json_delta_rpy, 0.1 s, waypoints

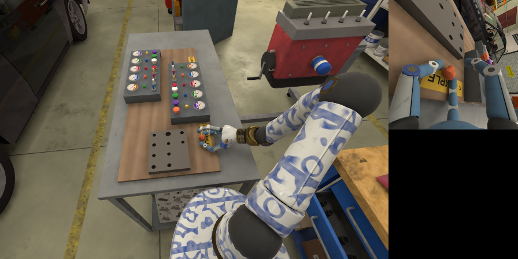R 454 38 899, 37 86 -35, 87 -19 47, 46, tips 0 -31 147, 28 17 149, -26 15 147. Base. Camera 14 140 1542, 60 -9 -80, -14 -99 0

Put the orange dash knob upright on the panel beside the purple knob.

{"arm": {"position": {"x": 0.0, "y": 0.0, "z": 0.1}, "rotation": {"roll": -0.1, "pitch": -0.4, "yaw": -0.5}, "grip": 0.17, "thumb": {"thumb_x": 0.0, "thumb_y": 11.0, "thumb_z": 0.0}, "index": {"index_x": -11.0, "index_y": -7.0, "index_z": -2.0}, "middle": {"middle_x": 9.0, "middle_y": -4.8, "middle_z": 0.0}}, "base": {"forward": 0.0, "left": 0.1, "turn_left": 0.0}}
